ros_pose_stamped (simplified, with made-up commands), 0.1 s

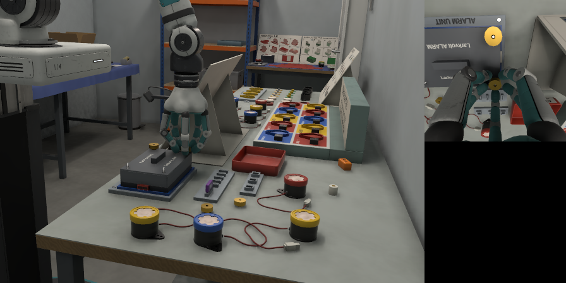R 454 35 871, 1 0 -100, 82 57 1, 30, tips 0 -23 147, 23 -7 147, 14 19 146, -13 19 146, -22 -7 146. Base. Camera 761 -900 1168, -24 93 -28, 97 26 4
pose: {position: {x: 0.4535, y: 0.0353, z: 0.8714}, orientation: {x: 0.465, y: 0.885, z: 0.002, w: 0.003}}
gripper: {position: 0.0302}
thumb: {thumb_x: 0.0000, thumb_y: -0.0234, thumb_z: 0.1469}
index: {index_x: 0.0225, index_y: -0.0073, index_z: 0.1469}
middle: {middle_x: 0.0136, middle_y: 0.0187, middle_z: 0.1462}
ring: {ring_x: -0.0132, ring_y: 0.0185, ring_z: 0.1464}
little: {little_x: -0.0219, little_y: -0.0075, little_z: 0.1463}
base: {forward: 0.0000, left: 0.0000, turn_left: 0.000}

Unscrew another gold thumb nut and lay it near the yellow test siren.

pose: {position: {x: 0.4533, y: 0.0347, z: 0.8716}, orientation: {x: 0.655, y: 0.755, z: 0.001, w: -0.001}}
gripper: {position: 0.0258}
thumb: {thumb_x: 0.0000, thumb_y: -0.0194, thumb_z: 0.1459}
index: {index_x: 0.0190, index_y: -0.0058, index_z: 0.1459}
middle: {middle_x: 0.0121, middle_y: 0.0167, middle_z: 0.1462}
ring: {ring_x: -0.0117, ring_y: 0.0160, ring_z: 0.1464}
little: {little_x: -0.0194, little_y: -0.0060, little_z: 0.1463}
